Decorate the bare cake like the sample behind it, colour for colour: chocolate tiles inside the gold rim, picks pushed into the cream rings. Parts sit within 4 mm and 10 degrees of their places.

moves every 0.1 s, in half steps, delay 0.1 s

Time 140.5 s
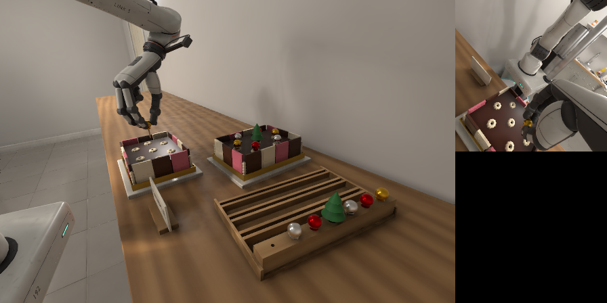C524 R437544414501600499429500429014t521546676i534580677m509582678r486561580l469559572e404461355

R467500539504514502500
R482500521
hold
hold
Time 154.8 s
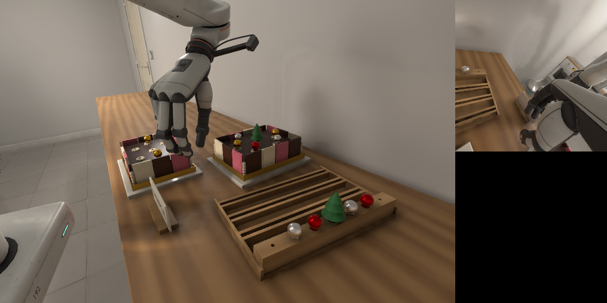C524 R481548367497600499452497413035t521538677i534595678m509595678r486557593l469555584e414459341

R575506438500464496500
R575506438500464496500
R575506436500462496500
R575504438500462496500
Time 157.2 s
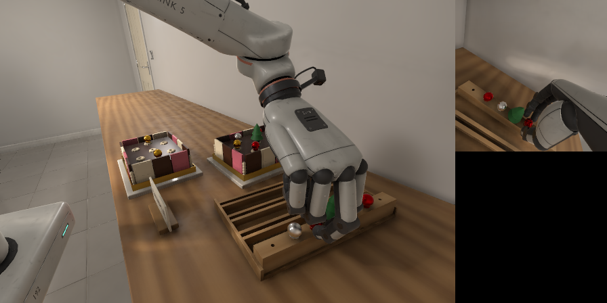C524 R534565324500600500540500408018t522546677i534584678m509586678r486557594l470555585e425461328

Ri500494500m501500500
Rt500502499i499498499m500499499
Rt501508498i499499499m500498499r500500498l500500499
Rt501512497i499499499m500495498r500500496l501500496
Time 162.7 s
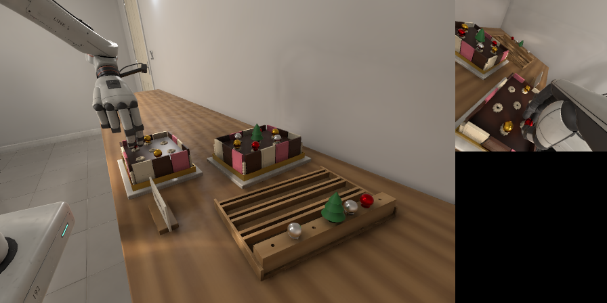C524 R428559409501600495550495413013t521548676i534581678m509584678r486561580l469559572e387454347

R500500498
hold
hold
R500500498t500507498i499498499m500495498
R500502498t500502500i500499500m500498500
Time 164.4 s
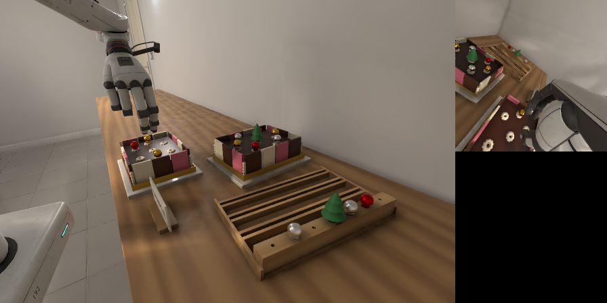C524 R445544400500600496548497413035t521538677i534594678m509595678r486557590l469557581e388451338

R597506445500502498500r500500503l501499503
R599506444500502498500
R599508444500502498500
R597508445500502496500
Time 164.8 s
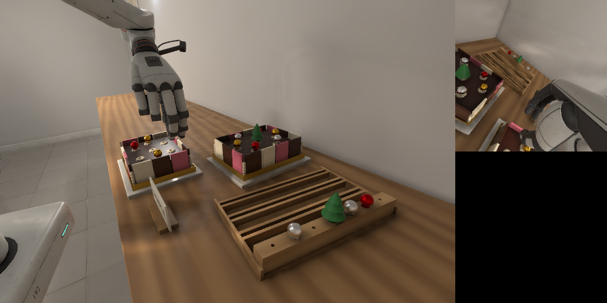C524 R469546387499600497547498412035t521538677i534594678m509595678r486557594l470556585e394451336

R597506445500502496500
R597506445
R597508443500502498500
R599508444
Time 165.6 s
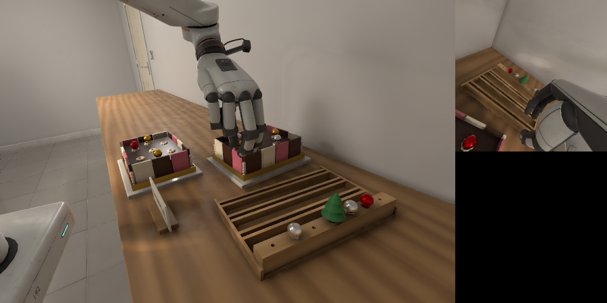C524 R512549364499600498544499410035t521538677i534594678m509595678r486557594l470556585e411457337

R594508447
R597508445500502496500
R595508445
R595508445500502496500
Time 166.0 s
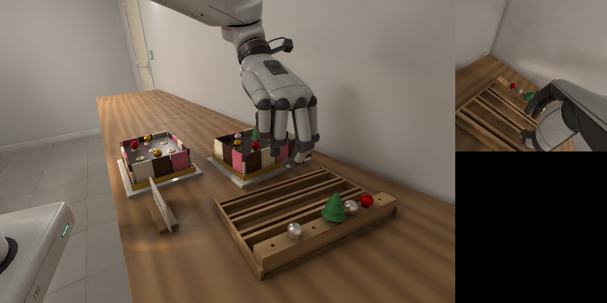C524 R530551354499600499543500410035t521538677i534594678m509595678r486557594l470556585e421461338

R597506445
R594508447500502498500
R590514449
R580520454502502496500
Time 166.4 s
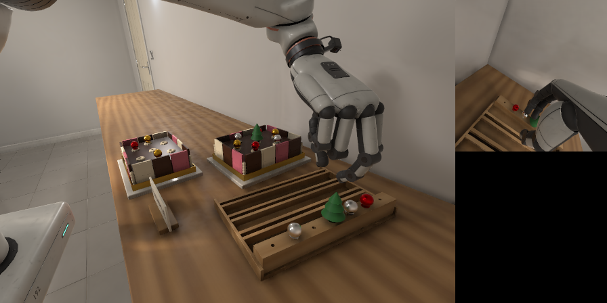C524 R551552342498600499541500409035t521538677i534594678m509595678r486557594l470556585e436471337

R557526468
R534528481500502496500
R515520491
hold
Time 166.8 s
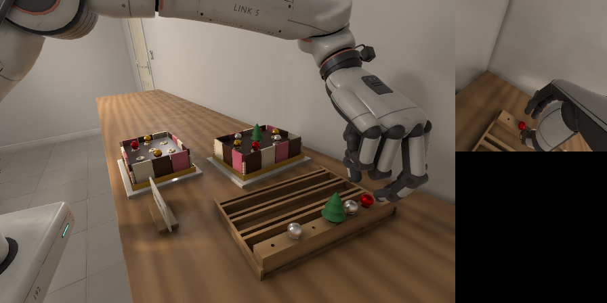C524 R562558336499600500540501408035t521538677i534594678m509595678r486557594l470556585e446481336

hold
hold
hold
hold
R498498500
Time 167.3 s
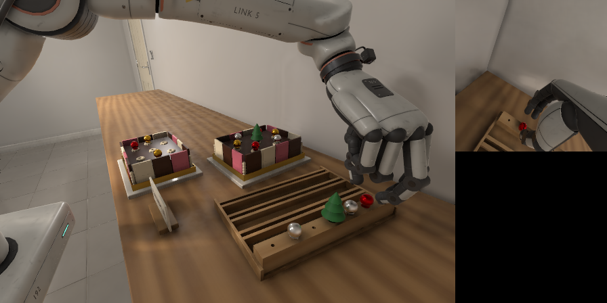C524 R563558336500600500540500408035t521538677i534594678m509595678r486557594l470556585e447481336

hold
R496498500
hold
R498498500
hold
R498508500t500505500i500495500m500494500
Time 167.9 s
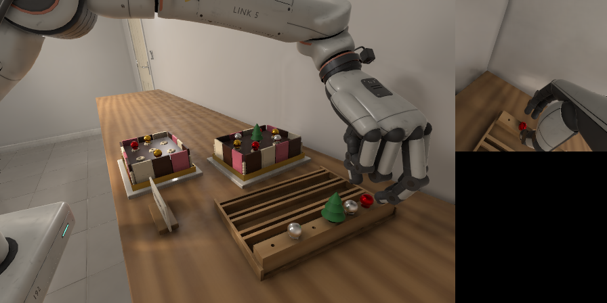C524 R563558336500600500540500408035t521538677i534594678m509595678r486557594l470556585e446481336

R498526502
R498536502t500505500m500494500
R498526500t500505500i499495500m500494500
R498512498t500504500i500495500m500494500
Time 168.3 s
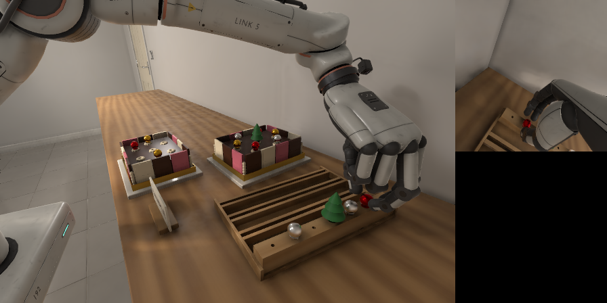C524 R563564337500600500540500408025t521543677i534589678m509589678r486557594l470556585e447482336

Rt500504500i500495500m500494500
Rt500505500i500495500m500494500
R498498500t499500500i500495500m500499499
Ri500495500m500500499
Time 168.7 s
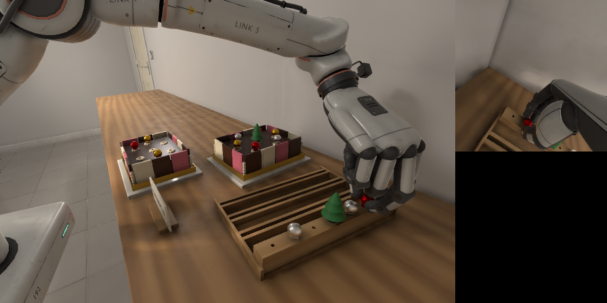C524 R563565337500600500540500408016t522546677i534583678m509583679r486557594l470556585e447482336

Rt500505499i500499500m500496499
Rt501510498i499500499m500494499r500501498l501500498
Rt502512497i499499499r500500496l501501496
Rr500500496
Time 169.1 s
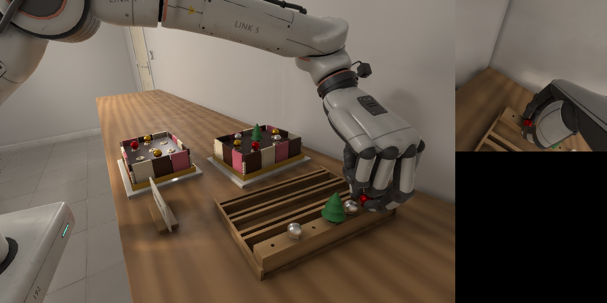C524 R562565337500600500540500408015t521547677i534582678m509583679r486557593l470556584e447482336

Rt501509498i499496499r500500496l501501496
R498484498m499494497r500500496l501501497
R498454498
R496424502t500509497r500501496l500501497
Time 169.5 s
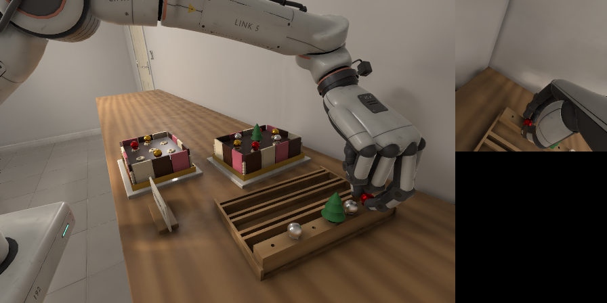C524 R562563337500600500540500408014t522547677i534582678m509582679r486557588l470557579e447482336

R487404507
R468412520m500495498r500501496l500501497
R439436535500502500500t500510498r499501496l500501497
R418464550t500511497i499496498m500494497l500501497
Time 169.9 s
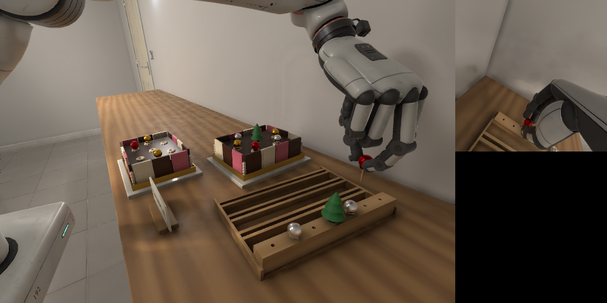C524 R556543341501600500539500408014t522547677i533582678m509582679r486558583l470559575e440474336

R407484555t500512497i499495498r499501497l500501497
R405496557500502502500r500502498
R403502556m500494498l500500499
R405504557t499512497r500502499
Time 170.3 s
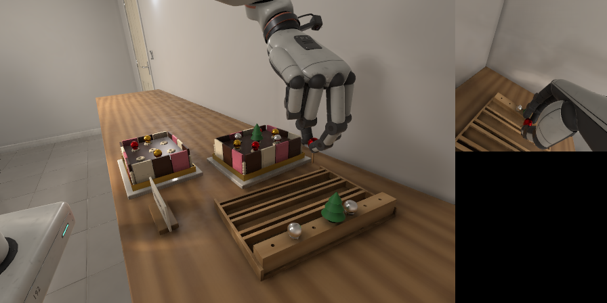C524 R535541353501600500539500408014t522547677i533582678m509582678r486560580l469559572e425463338

R405504555500502504500
R403502557
R405502555500502502500
R405504555
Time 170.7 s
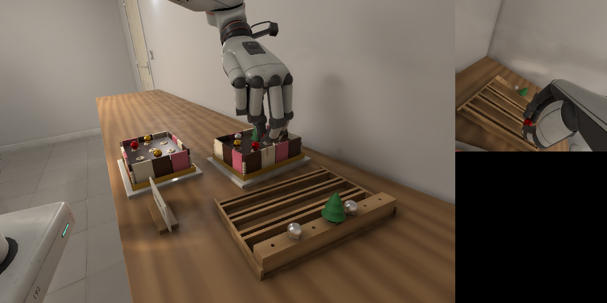C524 R518542364501600500538499407014t521547677i533582678m509583679r486561579l469559572e416459338

R405504557
R403504557502502504500
R403504557
R405504555
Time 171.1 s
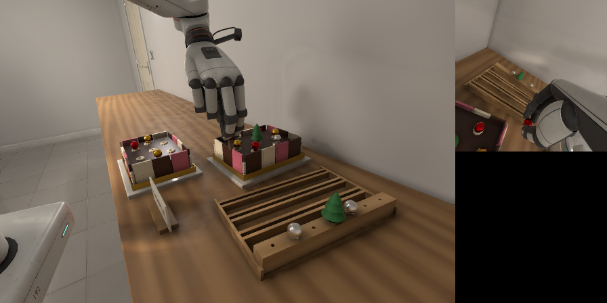C524 R494543378501600500536500407014t521547677i533582678m509583679r486561579l469559572e404455339

R405502555500502502500
R403502555
R403504557
R407504555502502504500
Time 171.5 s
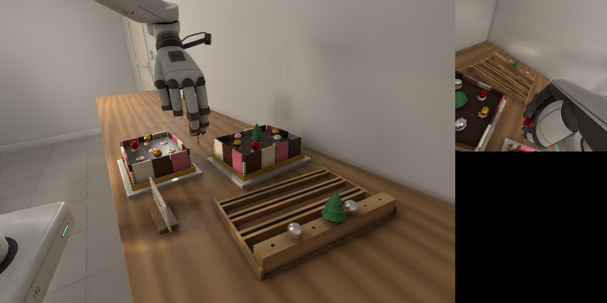C524 R477543389502600500536499407014t521547677i533582678m509583679r486561579l469559572e399453340

R412504551
R427504540
R441504531
R462502521
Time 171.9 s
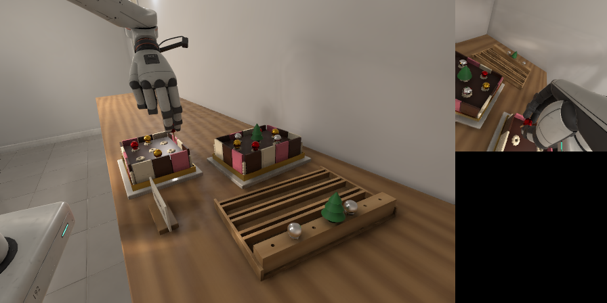C524 R459544400501600500535499406014t521547677i533582678m509583679r486561579l469559572e395453342

R483500507500502502500
hold
hold
R500500498
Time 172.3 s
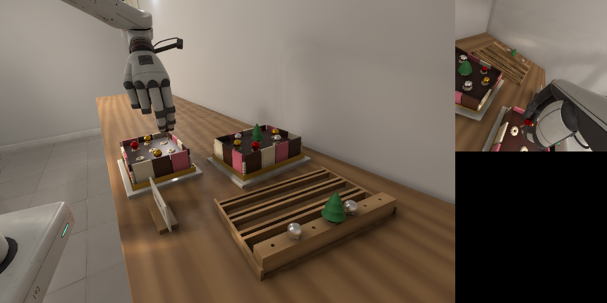C524 R456544402500600500534499406014t521547677i533582678m509583679r486561579l469559572e394454343

hold
hold
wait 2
R504518502498500504500
R506536506494500506500
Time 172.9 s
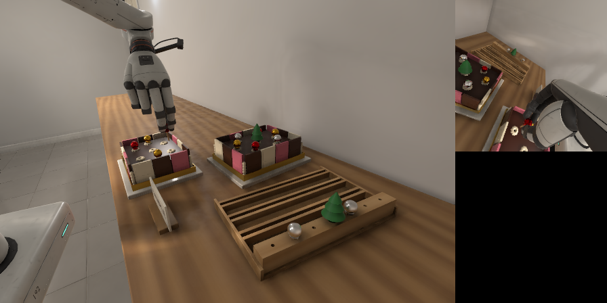C524 R456545402500600500534500406014t521547677i533582678m509583679r486561579l469559572e394454343

R504536506
R500526500
R498526496
R498526498
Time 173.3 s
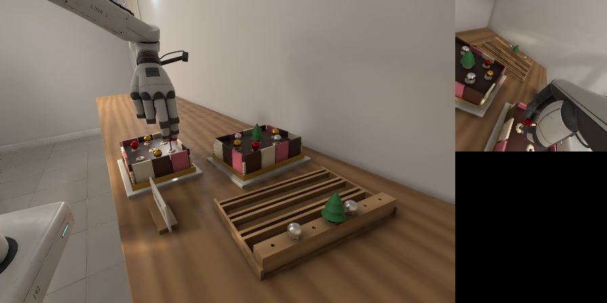C524 R456553403498600496534497406014t521547677i533582678m509583679r486561579l469559572e397456348

R500524500
R500520498
R498516496
R498510498
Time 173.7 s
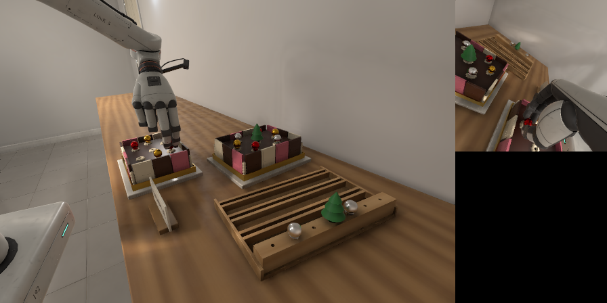C524 R456558403498600497534498406014t521547677i533582678m509583679r486561579l469559572e398457350

R500504498
R500500498
hold
hold
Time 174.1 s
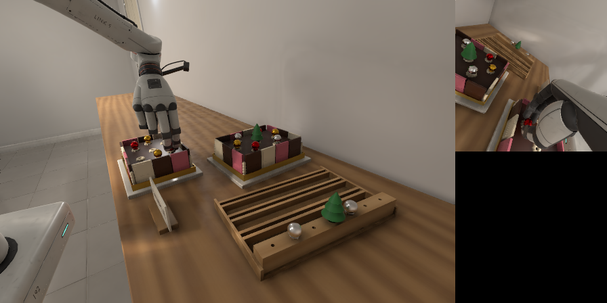C524 R456559403498600497534498406014t521547677i533582678m509583679r486561579l469559572e398457350

R500500498t500506499i500498500m500496499
R500502498t500499500i500499500m500499500
Ri500501500m500501500
R498502498t500498500i500502500m500502500
Rt500498500i500503500m500503500
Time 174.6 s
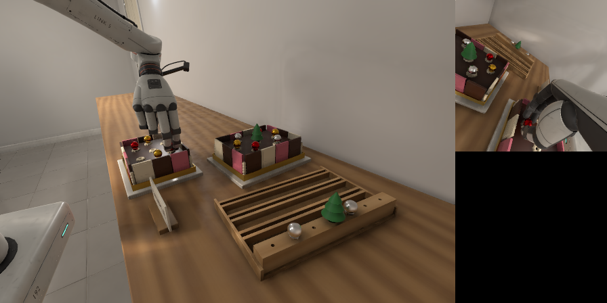C524 R456559403498600497534498406017t521545677i534583678m509584679r486561579l469559572e398457350

R500496498t500498500i500503500m500503500
R500476498t500493500i500508500m500509499r500500504l501498504
R502454494t500494499i500509500m500509499r500498505
R514436481r500497510l501497508
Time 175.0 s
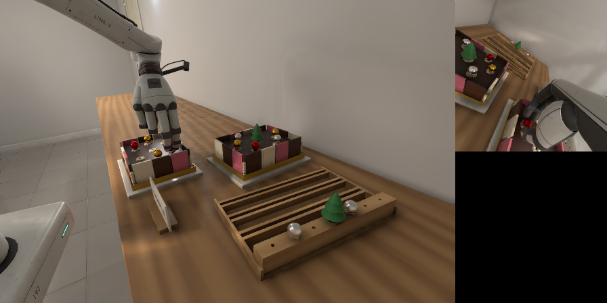C524 R456556403498600497534498406028t521541677i534589678m509590679r486560582l469558574e397456349

R529430462500498500500l500499505
R547450442r500500505
R560476427500498498500r500500503l501500502
R565498419r500500503l501500502
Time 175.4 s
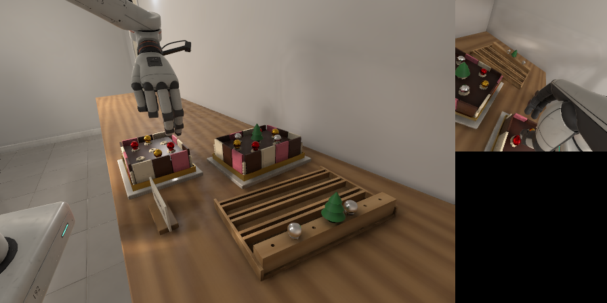C524 R462545396498600497535498406035t521538676i534594678m509595678r486558590l469556580e396454342

R565506419500498498500l501500502
R565510419r500499502l500500503
R567508417
R565508419500500498500
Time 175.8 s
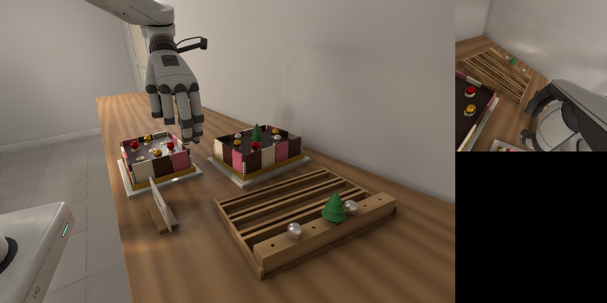C524 R477546378498600498537499407035t521538676i534594678m509595678r486557593l470556583e396452335

R562510421500498498500l501499501
R564510421
R565510419498498496500
R565510419500498496500
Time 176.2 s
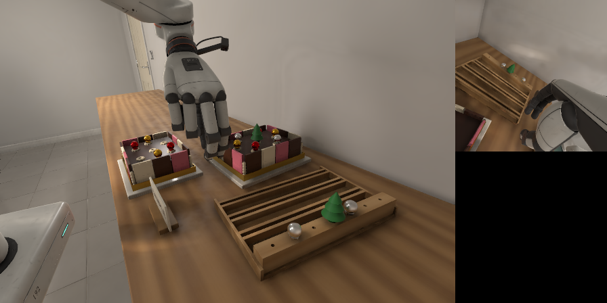C524 R493548359498600499538500407035t521538676i534594678m509595678r486557594l470555585e399451330

R562510421
R564510421
R565510419498498496500
R565510419
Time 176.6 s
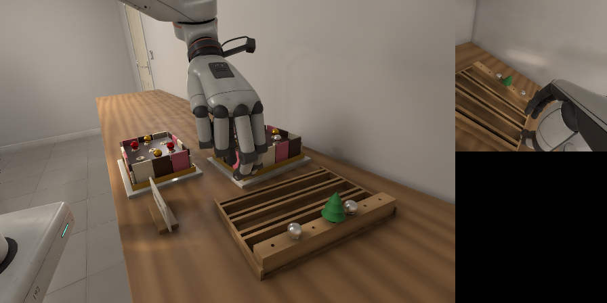C524 R506550344498600500538500408035t521538676i534594678m509595678r486557594l470555585e403452328

R562510421500498496500
R558516426
R551520436
R538528453
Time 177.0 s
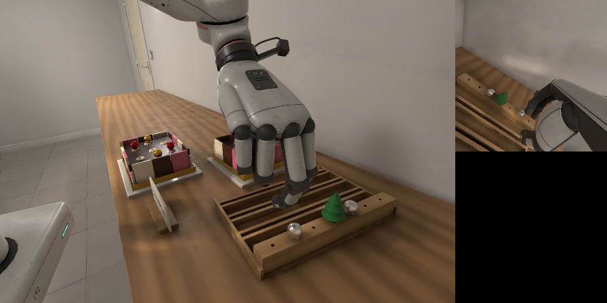C524 R519553327499600500540501408035t521538676i534594678m509595678r486557594l470555585e410454326

R522528474
R509518489
hold
R498500500
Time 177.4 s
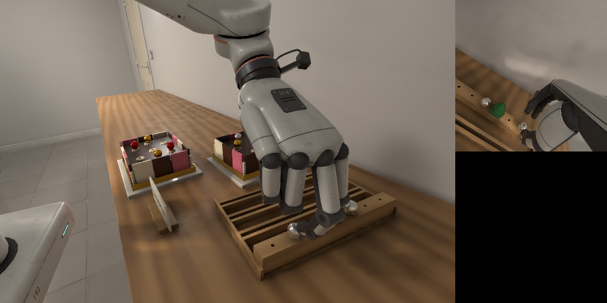C524 R525558320499600500540500408035t521538676i534594678m509595678r486557594l470555585e415456325

hold
R498498500500498500500
hold
R498510500t500504501i500495500m500494500
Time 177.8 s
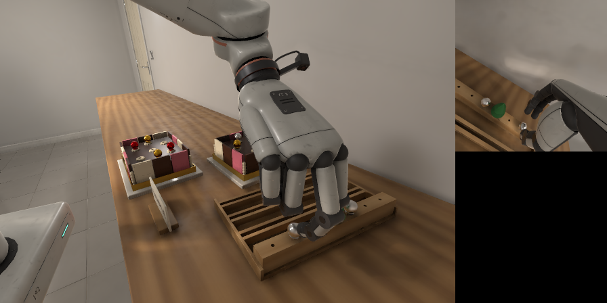C524 R525558320500600500540500408035t521538676i534594678m509595678r486557594l470555585e415456325

R496530500
R496538500t500505500i500495500m500494500
R498528500t500506500i500495500m500494500
R498514500t500506500i500495500m500494500
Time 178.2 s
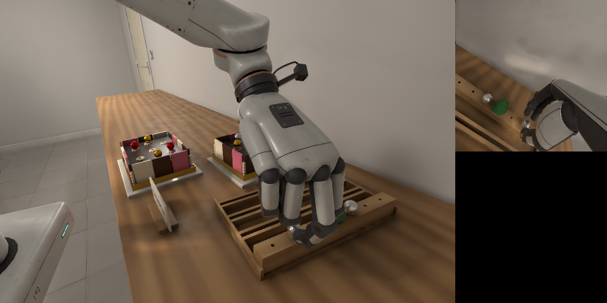C524 R525563320500600500541500409026t521542677i534589678m509589678r486557594l470555585e416457325

R498504500t500505500i500494500m500494500
Ri500494500m500494500
Rt500500499i500494500m500499499
Ri500494500
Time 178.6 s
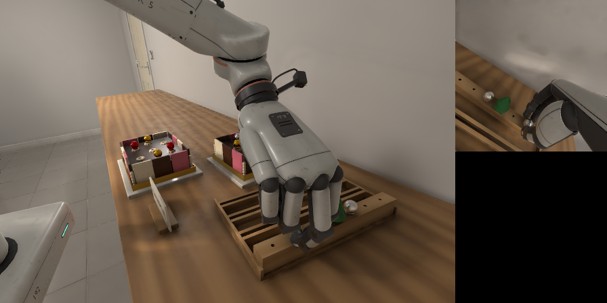C524 R525565320500600500541500409016t521546677i534582678m509583679r486557594l470555585e417457326

Rt500505499i500499500m499497499
Rt501510498i499499499m499494499r500501498l500501498
Rt501512497i499498498r500500496l501500496
Rt501510498m500494498r500500496l501501496
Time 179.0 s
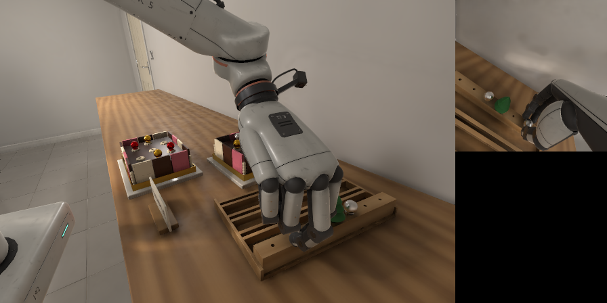C524 R525565320500600500541500409014t521546677i534581679m509583679r486557593l470556584e417457326

Ri499496499r500500496l501501496
R498482498i499496499r500500496l501501496
R498452498r500500496
R496422502r500501496l500501497
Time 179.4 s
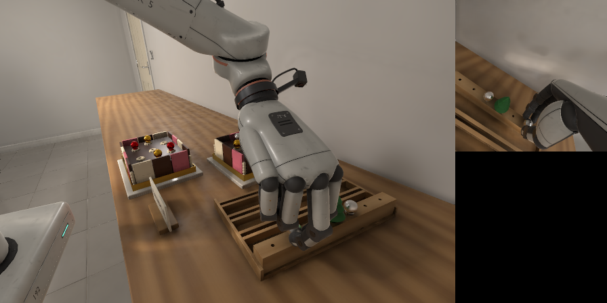C524 R525564320500600500541500409014t522547677i534581678m509583679r486557588l470557579e417457326

R491404509500502500500r499501496l500500497
R478410528r499501496l500501497
R456436555t500511497i499495498r499501497l500501497
R438464575500502500500m500493497r500502498
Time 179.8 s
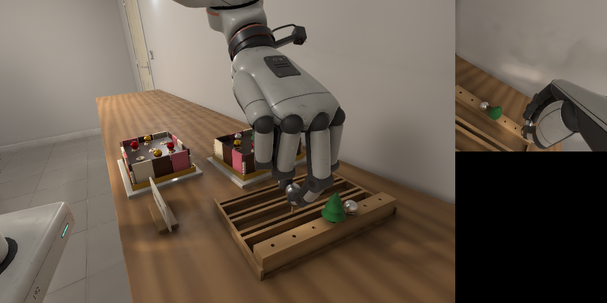C524 R523546323500600500540500408014t522547677i534581678m509583679r486557583l470557575e409454325

R431486583t500512497r500502498l500501498
R429496587r500502498
R429502587r499502498l500501499
R429504587502502502500
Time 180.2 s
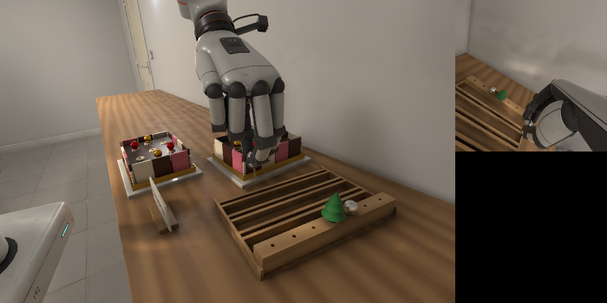C524 R509541340501600499539499408013t521547677i534581678m509583679r486559580l469559573e401451326

R429506587
R429506585502502504500
R427504586
R429504587
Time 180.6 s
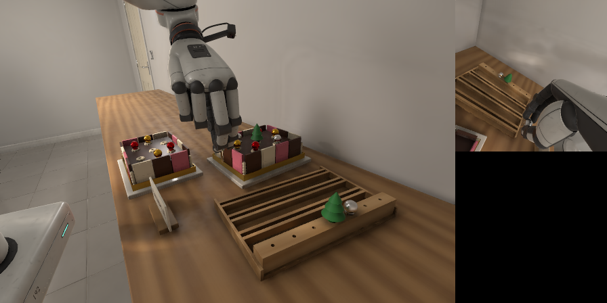C524 R494542359501600499537499407013t521547677i534581678m509583679r485561579l469560572e397451329

R429504585502502502500
R429504585
R429504587
R429506587
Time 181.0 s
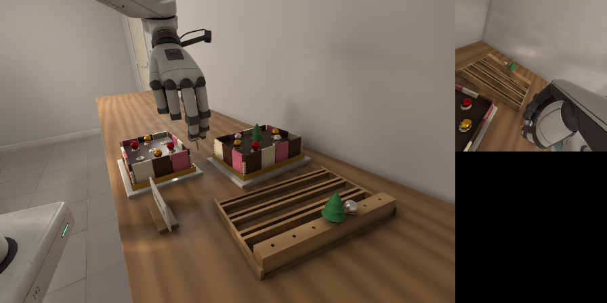C524 R478542378501600499536499407013t521547677i534581678m509583679r485561579l469560572e395451334

R429504585502502502500
R429506585
R429504587
R431504583502502502500
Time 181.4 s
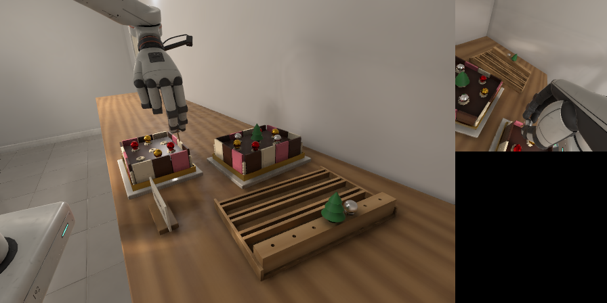C524 R463543397501600499535499406013t521547677i534581678m509583679r485561579l469560572e395453342

R434504579
R445504566
R456504551
R471502532
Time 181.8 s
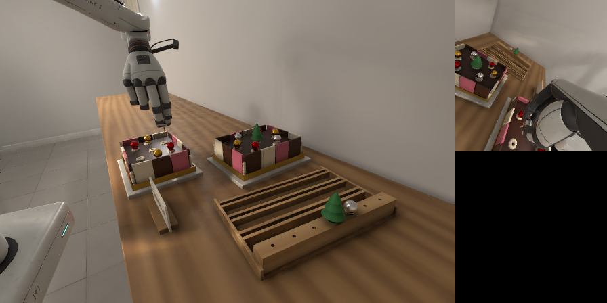C524 R449544415501600499534499406013t521547677i534581678m509583679r485561579l469560572e395457352

hold
R498500502t500510497i499496499
Rt499509497i499497499m499494497
hold
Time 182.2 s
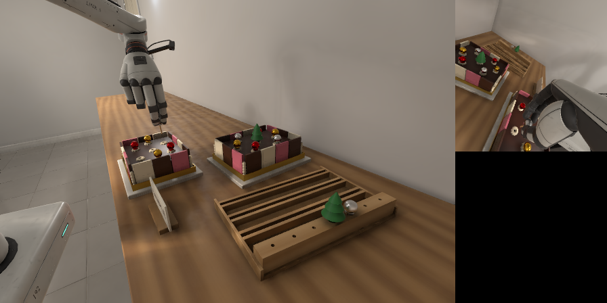C524 R446544419501600500534499406014t521547677i534581678m509583679r485561579l469560572e394458355

R500510500498500502500r500501500
R502526506494500504500t500509498
R503536508
R502532502498500500500
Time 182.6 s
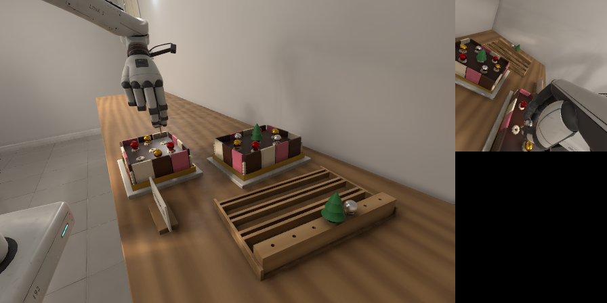C524 R446547420499600497534498406014t521547677i534581678m509583679r486561580l469560572e395460357

R500526498500500500500t500510498m500494498
R500526498t500511497i499496499
R498526498500500500500
R498524498
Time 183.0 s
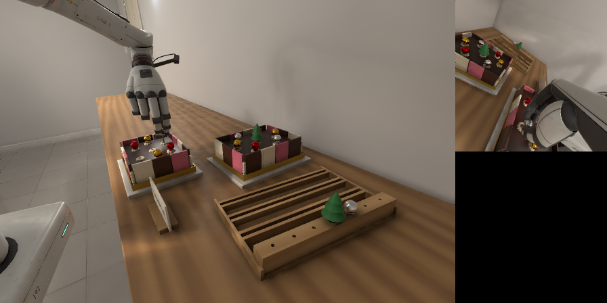C524 R446554421499600496534497406014t521547677i534581678m509583679r486561580l469560572e397462360

R500518498
R500512498t500508498i499496499
R498506498
hold
